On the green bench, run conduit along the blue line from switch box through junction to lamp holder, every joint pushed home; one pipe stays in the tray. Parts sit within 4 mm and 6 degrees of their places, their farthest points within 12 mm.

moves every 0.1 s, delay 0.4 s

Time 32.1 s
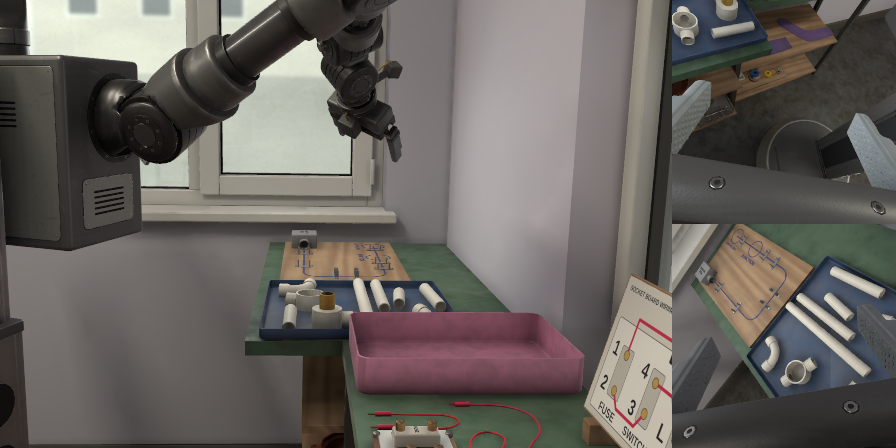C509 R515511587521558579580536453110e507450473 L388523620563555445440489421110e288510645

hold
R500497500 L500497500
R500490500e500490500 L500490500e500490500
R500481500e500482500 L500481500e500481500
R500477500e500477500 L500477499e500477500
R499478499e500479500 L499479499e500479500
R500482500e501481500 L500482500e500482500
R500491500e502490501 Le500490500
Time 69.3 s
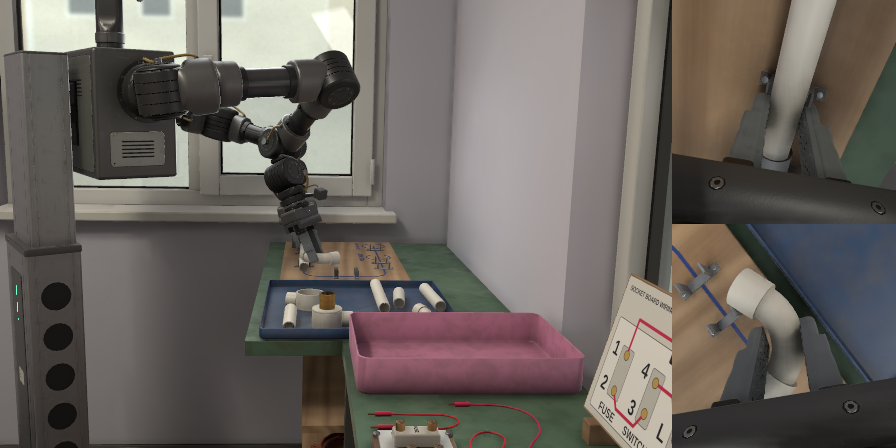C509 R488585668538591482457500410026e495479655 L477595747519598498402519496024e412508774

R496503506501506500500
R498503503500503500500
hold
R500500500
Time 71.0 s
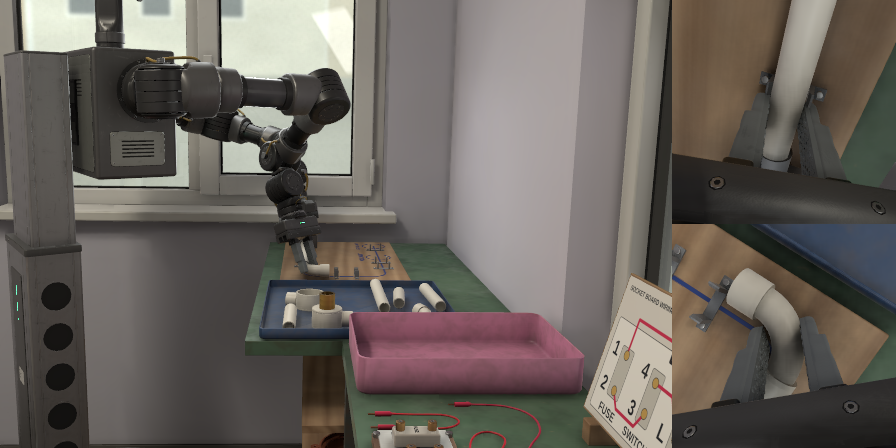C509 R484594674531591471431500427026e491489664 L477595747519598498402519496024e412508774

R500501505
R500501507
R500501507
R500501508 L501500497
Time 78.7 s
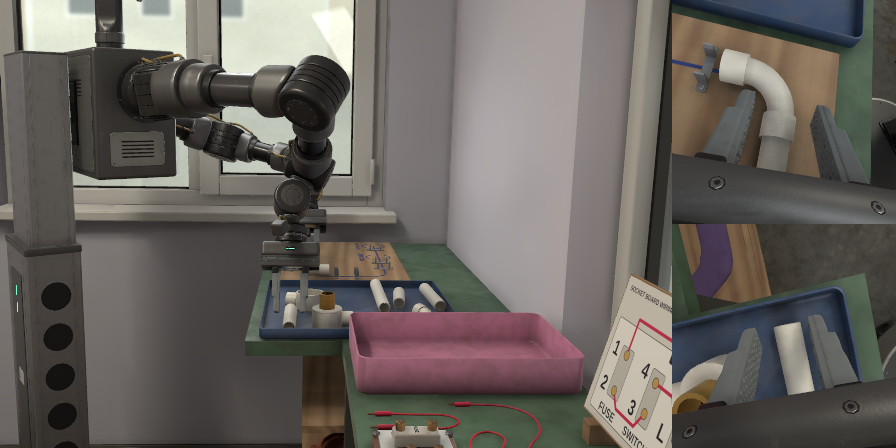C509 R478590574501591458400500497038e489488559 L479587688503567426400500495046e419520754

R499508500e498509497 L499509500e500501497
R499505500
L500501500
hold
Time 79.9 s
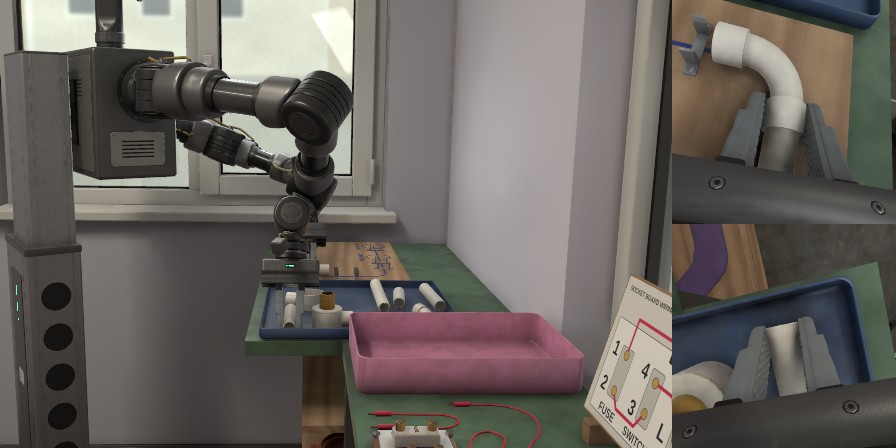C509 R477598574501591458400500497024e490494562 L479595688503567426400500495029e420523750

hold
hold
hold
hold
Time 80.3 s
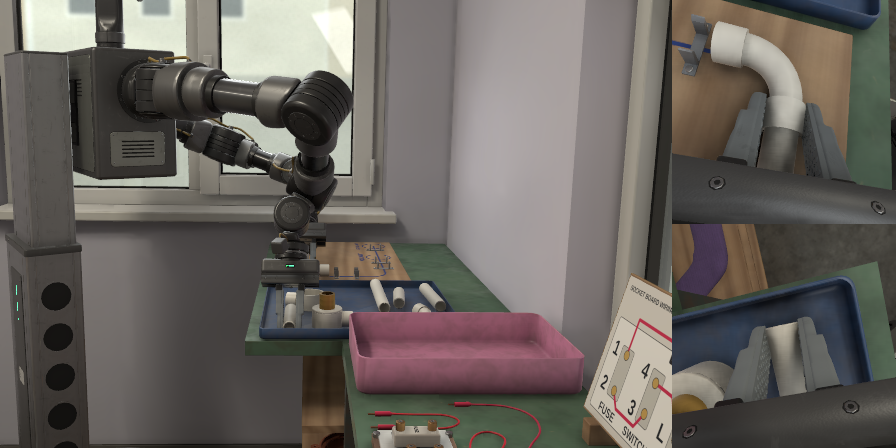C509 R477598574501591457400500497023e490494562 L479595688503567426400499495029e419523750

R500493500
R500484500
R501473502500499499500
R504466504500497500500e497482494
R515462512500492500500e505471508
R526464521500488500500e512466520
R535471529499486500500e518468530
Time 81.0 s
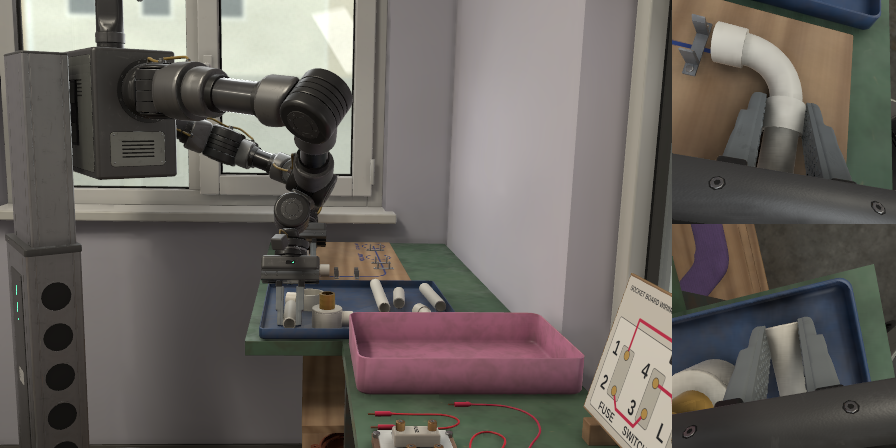C509 R477595574501591458400500497023e489493560 L479595688503567426400499495029e420523750

R540481533499486500500e518478535
R543490537500487500500
R543496539500487500500
R543499539500487500500
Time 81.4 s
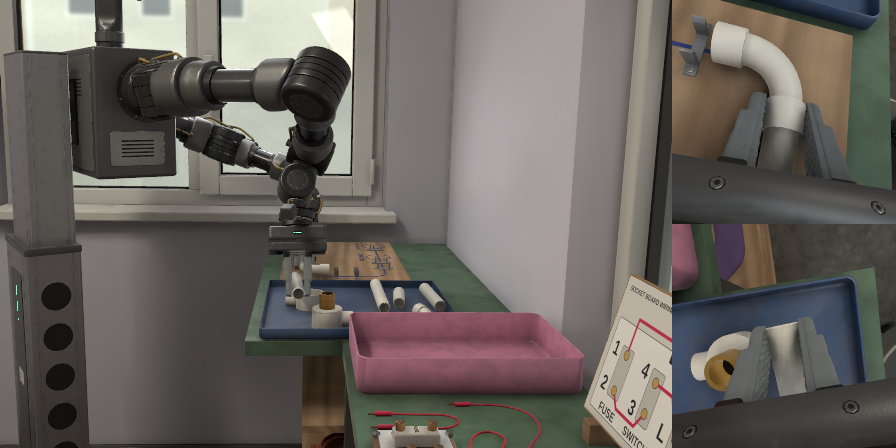C509 R485580580507591459401500484023e492480565 L479595688503567426400500495029e420523750

R542499540500487499500
R541499540501486499500e511495536
R541499542501485499500e510496536
R539500543501485500500e508496534
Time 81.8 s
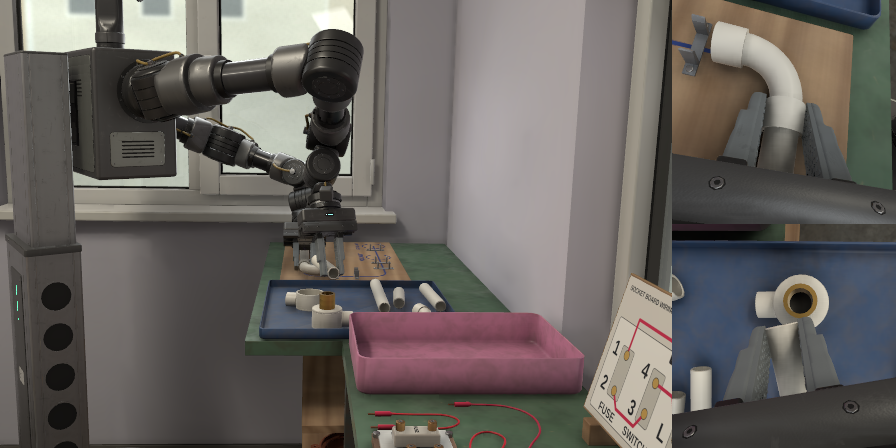C509 R500576593513591460405500469023e497476576 L479595688503567426400500495029e420523750

R537500544501485500500
R535499546500483500500
R531499548500482499500
R526500549500481499500
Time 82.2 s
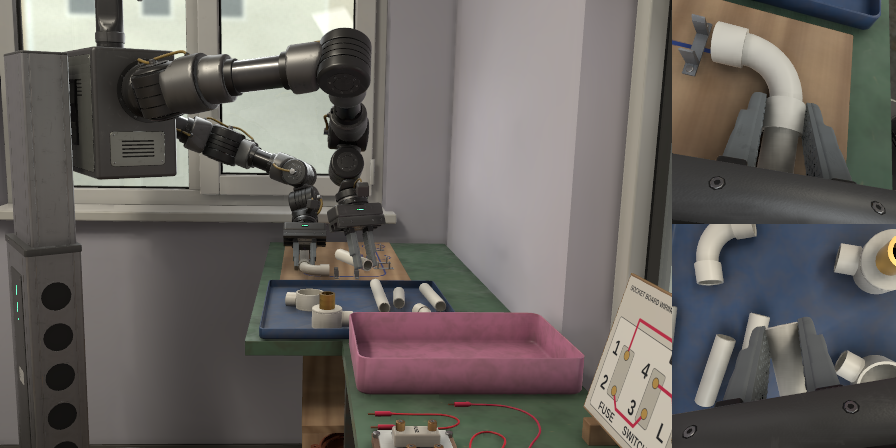C509 R517575610521590463413500450023e502474591 L479595688503567426400499495029e420522750

R521500548501481499500
R514500547501480500500e502508525
R507499545500480500500
R500500544500480500500
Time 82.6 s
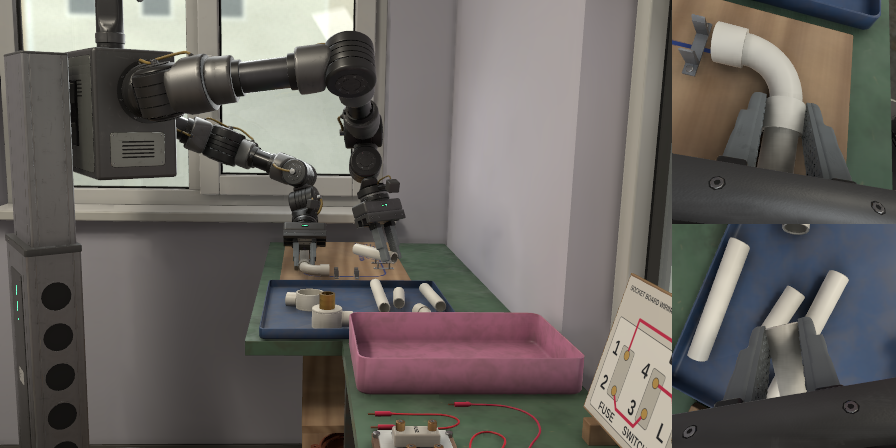C509 R531576629529591469427499432023e504474606 L479595688503567426400499495029e420523750

R495500543501481499500
R489500542501481500500
R484500540500481500500e499506515
R480504538500481500500
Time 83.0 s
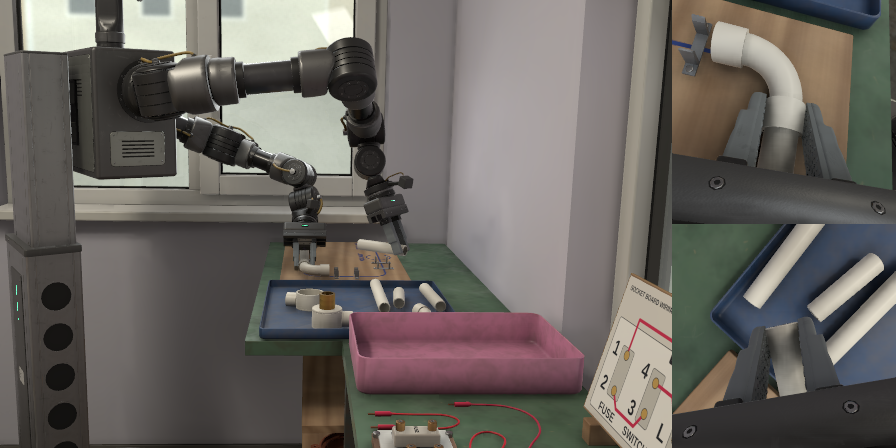C509 R537576649536591478449499414023e505476617 L479595688503567426400499495029e420523750

R479510535500481500500
R482517529501483500500
R486523521501486500500
R492522512500490500500
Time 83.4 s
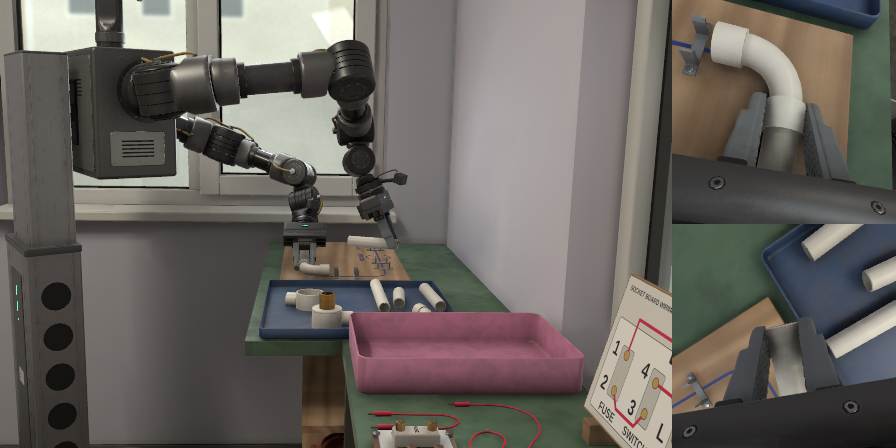C509 R533576666541591489474500403023e504477625 L479595688503567426400500495029e420523750

R497518505500493500500
R499510502e501510497
Re501507496
R500500500
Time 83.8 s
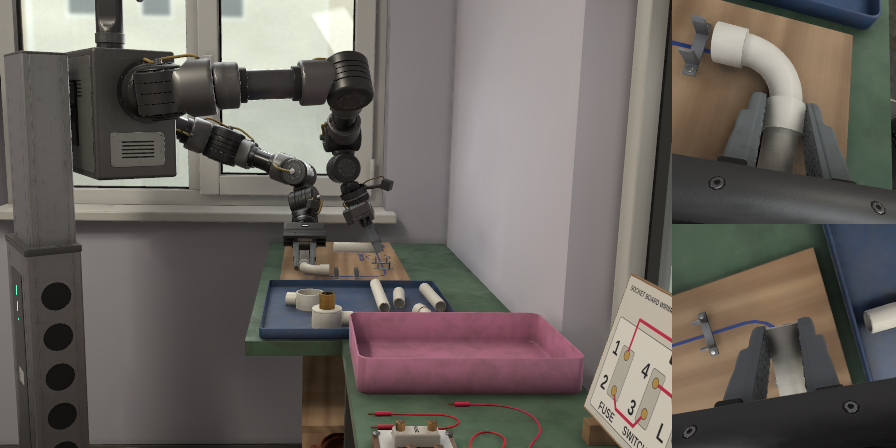C509 R526582678543590499498500400023e504482631 L479595688503567426400500495029e420523750

hold
hold
R501503499
R501507499 L500501500
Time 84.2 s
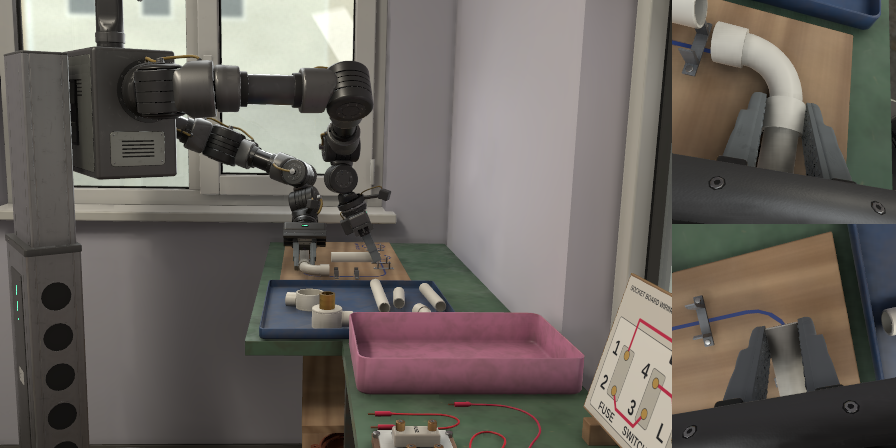C509 R525587680543590502504500400023e504486631 L479595688503567426400499495029e420523750

R501512499
R500515500
R500515499
R500513500
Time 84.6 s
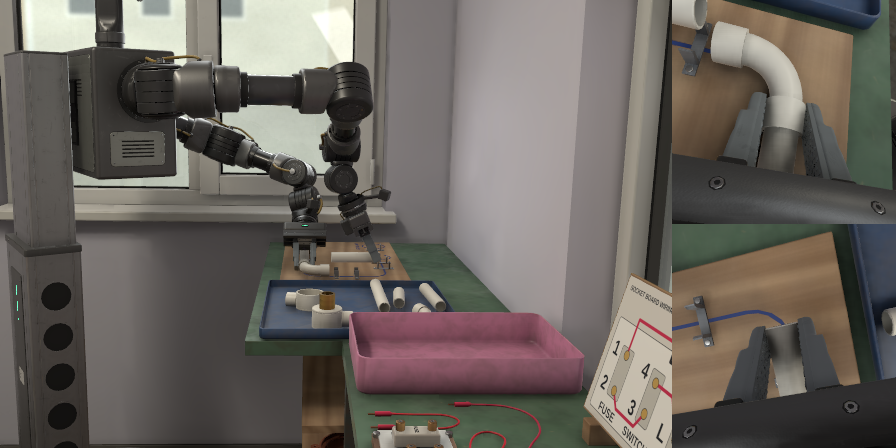C509 R525588679543590502504500400023e504487631 L479595688503567426400500495029e420523750

R499509500
R498505500
R497501500
R496500500
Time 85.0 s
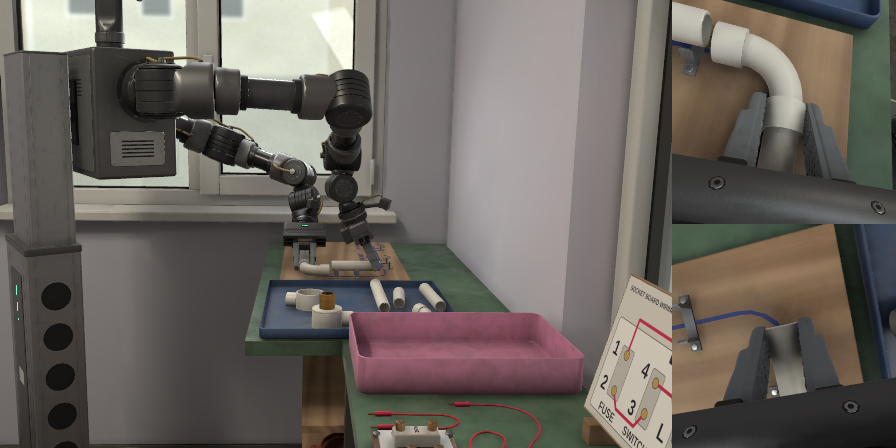C509 R525593679542591502504500400023e504491631 L479595688503567426400499495029e420523750

R495500500
R495500500
R495500500
R494500500
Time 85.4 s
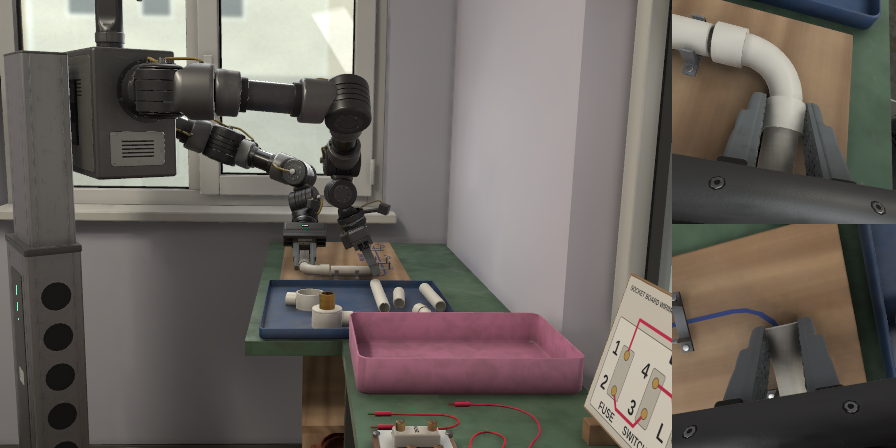C509 R524596679543590502504500400023e504493632 L479595688503567426400499495029e420523750

R494500500 L501501500e499499503
R494501500500500501500 L502501500500499499500e499498505
R493501500 L504501500500498499500
R492501500 L505501500500497500500
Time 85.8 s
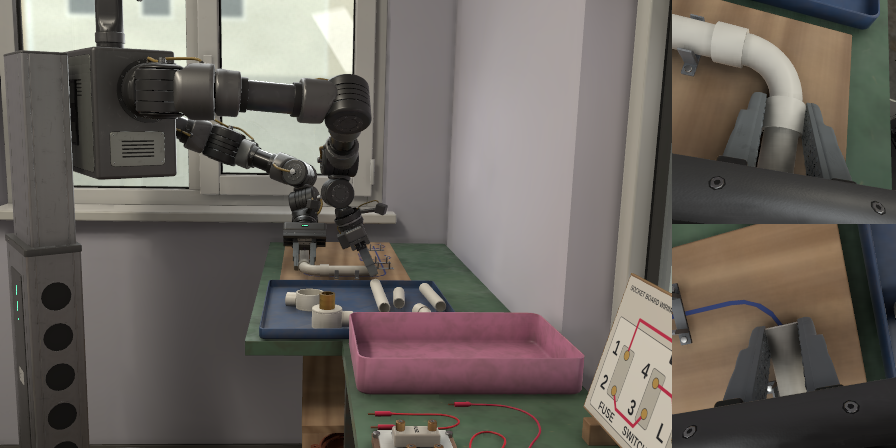C509 R523596679542591502504500400023e504493632 L479595688503567426400499496029e420523750

R492502500500500501500 L507501500500496499500
R492502500 L508501500500496499500
R491503500 L509501500501495499500
R489503500499500502500 L511501501
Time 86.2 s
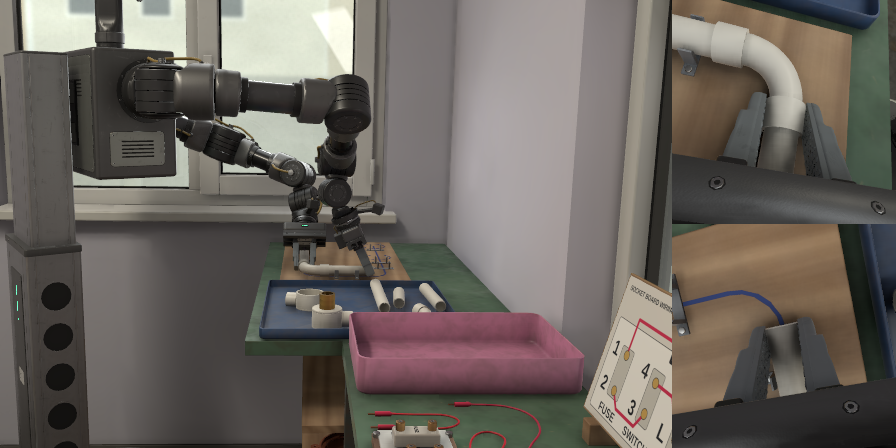C509 R521596679542591502503500400023e503493632 L479595688503567425400499496029e420522750

R488504500 L512501501501494498500
L513501500
R488504501500499504500 L514501500501494498500
hold
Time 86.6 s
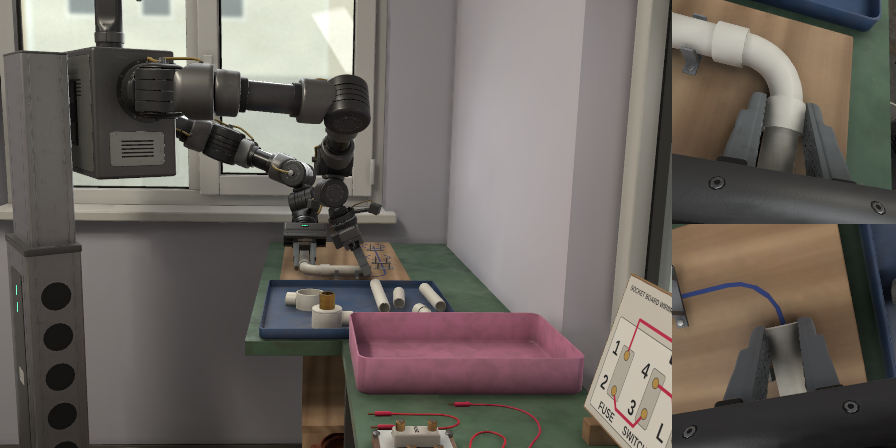C509 R519596679543590502504500400023e503493633 L479595688503566425400498494029e420522750

hold
R491502501500500503500 L510501500501497497500
R494501501 L506501501501499497500
R497500501501500502500 L502501501500500497500
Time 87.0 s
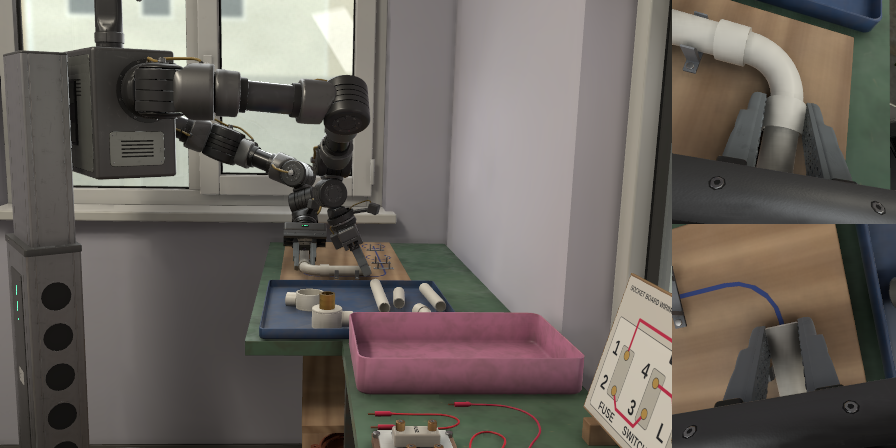C509 R519596679544590501503500400023e503493633 L479595688503566425400497493030e420522750

R500500501 L500501501500501497500
R501499501 L499501501500502498500
L498501501
hold
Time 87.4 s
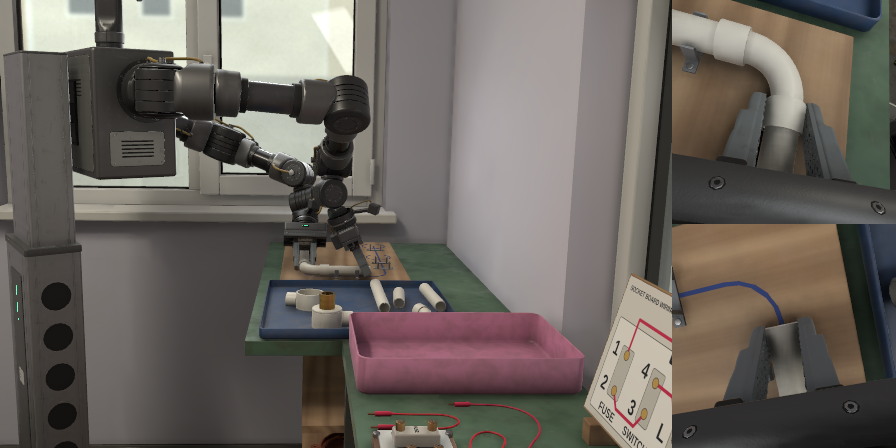C509 R519596679543590501504499400023e503493633 L479595688503567425400498494029e420522750

R501499500500501500512
hold
L499501501501500501500
R500500500
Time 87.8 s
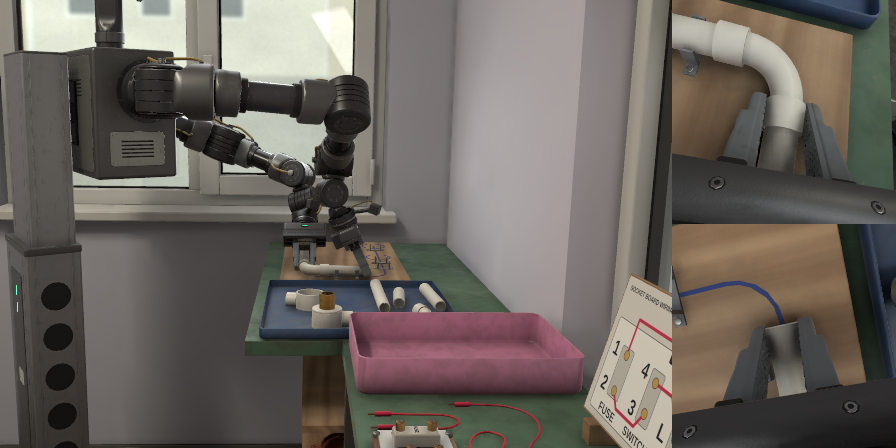C509 R519596679542591502504500400023e503493632 L479595688503566425400500496029e419522751

hold
hold
hold
hold
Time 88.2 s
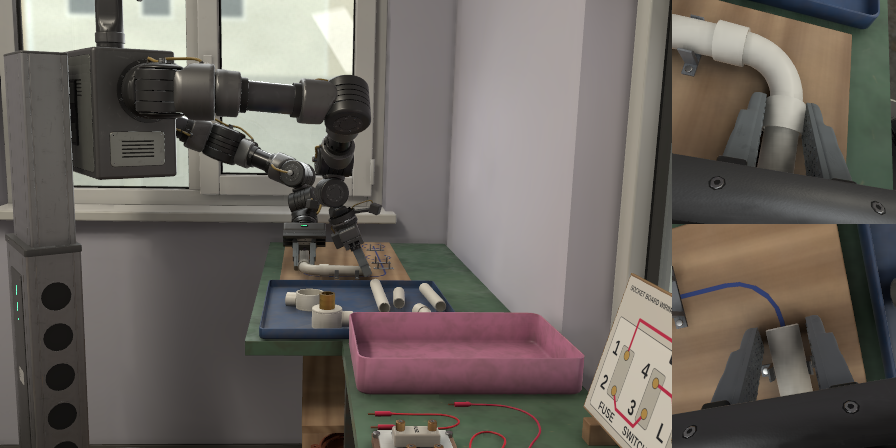C509 R519596679542591502503500400035e503493633 L479595688503566425400500496029e419522751

R500493500 L500501501
R500485498500499500500e501486497
R502476492500496499500
R505474482500492499500
R510479468500487499500e506491444
R513489456500484498507e502500427
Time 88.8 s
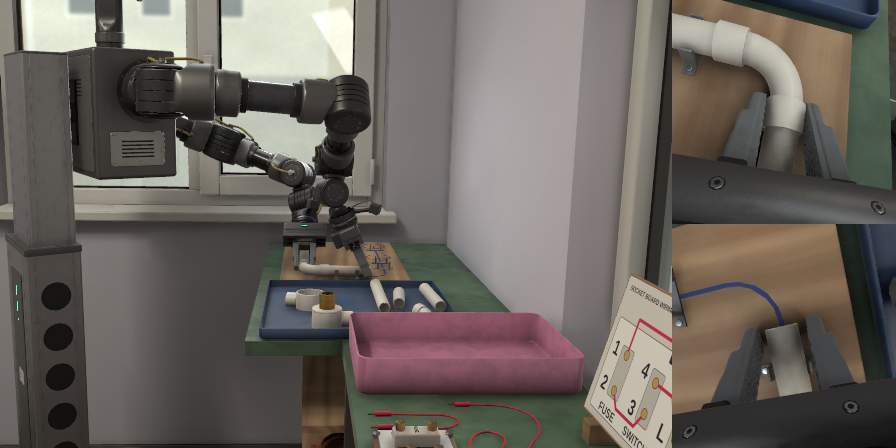C509 R519595679542591502503500400035e503493632 L479595688503567425400500496029e420522751

R515496449500482498500
R515499448501481498500e487507412
R515499449501481498500e480512411
R515500447501480497500e472510415
